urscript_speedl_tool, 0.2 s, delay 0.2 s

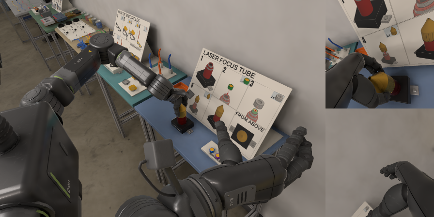R 110 285 242, 36 18 92, 93 -6 -35, 96, tips 15 -12 123, 21 106 124, 4 106 125, -13 107 122, -28 104 102. L -17 660 719, 1 100 -1, -42 -1 -91, 38, tips 15 -19 124, 24 -73 125, 6 -73 125, -10 -43 56, -22 -42 51. Base. Camera 756, -10 66 74, 99 14 0

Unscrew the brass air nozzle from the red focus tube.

speedl(in_tool([0.000, 0.000, 0.000, 0.00, 0.00, 0.00]), a=5) # right
rq_move(0) # right
set_thumb([0.000, 0.000, 0.000]) # right
set_index([0.000, 0.000, 0.000]) # right
set_middle([0.000, 0.000, 0.000]) # right
set_ring([0.000, 0.000, 0.000]) # right
set_little([0.000, 0.000, 0.000]) # right
speedl(in_tool([-0.001, 0.003, 0.005, -0.02, -0.01, -2.09]), a=5) # left
rq_move(193) # left
set_thumb([0.000, 0.000, 0.000]) # left
set_index([0.000, 0.000, 0.000]) # left
set_middle([0.000, 0.000, 0.000]) # left
set_ring([0.000, 0.000, 0.000]) # left
set_little([0.000, 0.000, 0.000]) # left
set_base([0.000, 0.000, 0.00])
